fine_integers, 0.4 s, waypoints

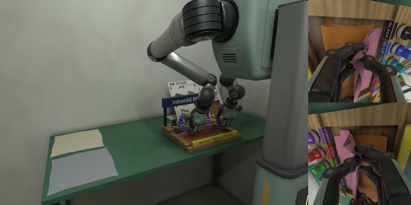R 338 -117 66, 44 1 -90, -90 0 -44, 0, tips 0 -5 143, 23 0 144, 0 10 148, -23 -2 144. L 360 51 62, 44 0 -90, 90 -1 44, 0, tips 0 5 143, 23 1 144, 0 -11 148, -23 0 144. Base. Camera -446 637 490, 88 -40 -26, -42 -91 -3
33841,-11675,6625,-19676,19680,-4441,0,0,-537,14279,2303,-23,14386,0,1026,14753,-2303,-163,14356,35963,5119,6206,19745,19611,4592,0,0,545,14283,2303,65,14354,0,-1085,14768,-2303,-5,14385,0,0,0

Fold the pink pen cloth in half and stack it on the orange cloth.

33753,-11670,6583,-19638,19646,-4493,2992,0,-2767,14478,2303,2285,14676,0,2637,14654,-2303,2399,14648,35846,5100,6174,19638,19505,4751,3040,0,2773,14463,2303,-2340,14613,0,-2634,14643,-2303,-2386,14649,10,23,0
